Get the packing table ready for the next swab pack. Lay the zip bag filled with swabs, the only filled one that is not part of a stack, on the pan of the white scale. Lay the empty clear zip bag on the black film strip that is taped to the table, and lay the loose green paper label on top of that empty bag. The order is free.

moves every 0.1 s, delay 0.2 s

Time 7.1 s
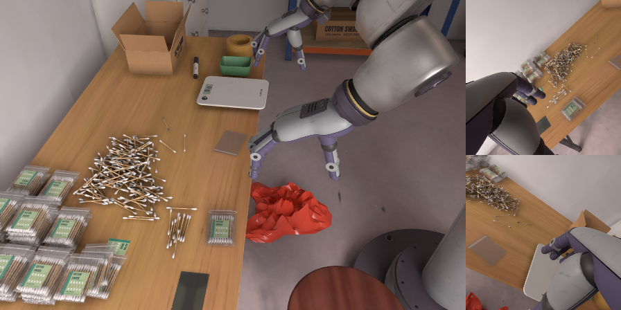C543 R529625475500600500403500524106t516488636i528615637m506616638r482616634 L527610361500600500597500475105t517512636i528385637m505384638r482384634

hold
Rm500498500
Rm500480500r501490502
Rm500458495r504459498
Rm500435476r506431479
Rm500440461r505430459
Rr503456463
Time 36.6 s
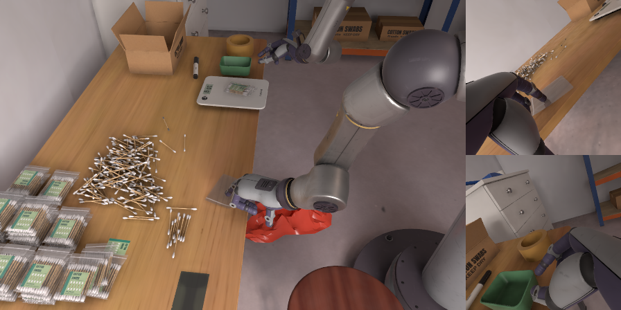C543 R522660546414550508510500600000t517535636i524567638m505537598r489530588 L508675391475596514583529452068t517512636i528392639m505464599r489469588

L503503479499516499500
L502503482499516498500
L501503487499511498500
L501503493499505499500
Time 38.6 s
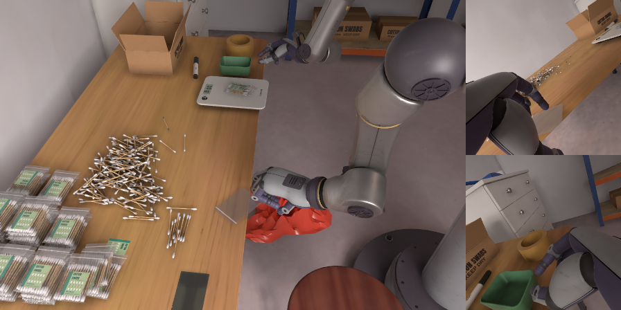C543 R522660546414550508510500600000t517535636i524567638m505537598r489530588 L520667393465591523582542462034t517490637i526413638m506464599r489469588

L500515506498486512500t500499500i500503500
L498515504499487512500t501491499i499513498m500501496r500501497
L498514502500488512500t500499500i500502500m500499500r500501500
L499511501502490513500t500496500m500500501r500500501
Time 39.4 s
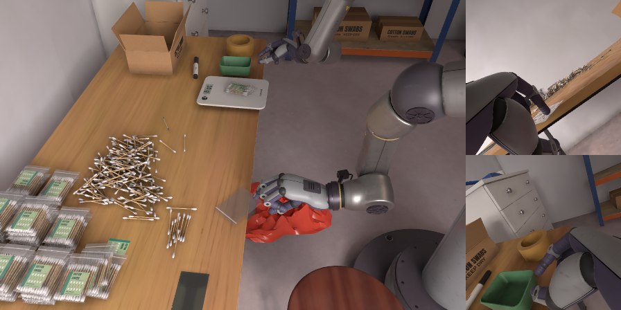C543 R522660546414550508510500600000t517535636i524567638m506537598r489530588 L519676396431572506572569491018t517477637i525422638m506464599r489470589

hold
L493500500
L487499500500501501500
L484498499
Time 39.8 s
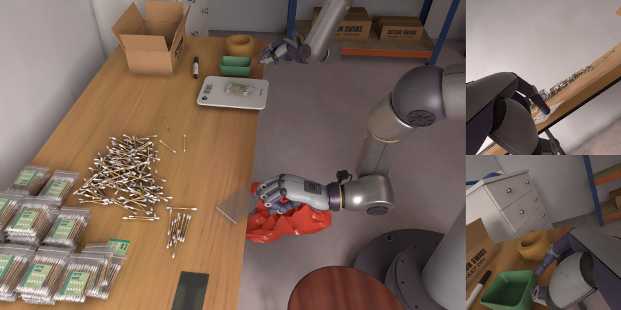C543 R522660546414550508510500600000t517535636i524567638m506537598r489530588 L519676396431572506571570492018t517477637i525421638m505464599r489469589

L485498499
L486498500
L489499499501500500500t500497500i500503500
L495498499t500495500i500505500
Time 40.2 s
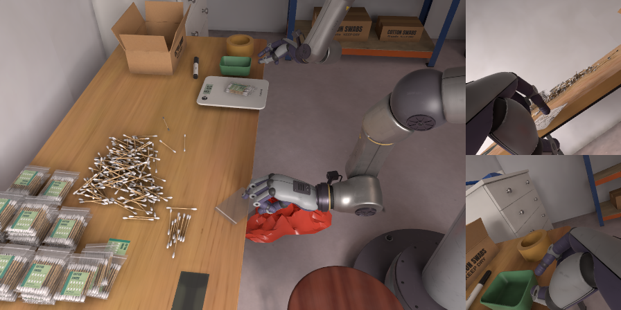C543 R522660546414550508510500600000t517535636i524567638m506537598r489530588 L512675396430571507570570492018t517477637i525421638m505464599r489469589

L501498500t500495500
L504498500t500495500i500505500
L503498500t499496500i499505500
L503498500t499496500i499505500
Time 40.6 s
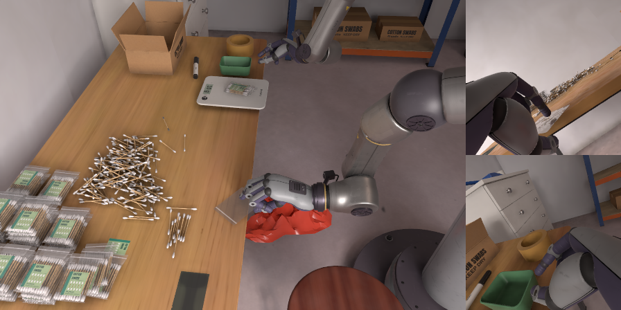C543 R522660546414550508510500600000t517535636i524567638m505537598r489530588 L511674395430571507570571492011t517473637i525426638m505464599r489469589

L504498499t500496500i500505500
L504498499t500496500i499505500
L503498500t500496500i499505500
L503498500t500495500i500505500
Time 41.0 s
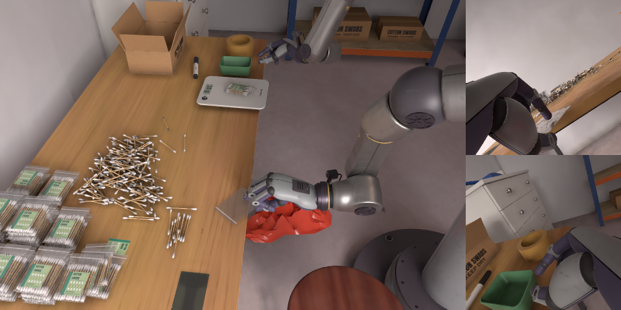C543 R522660546414550508510500600000t517535636i524567638m505537598r489530588 L512674395430571507570571493003t517468637i524432638m506464599r489469589

L503498499t500495500i500506500
Lt500495500i500506500
L501500500t500495500i500506500
Lt500494500i500506500
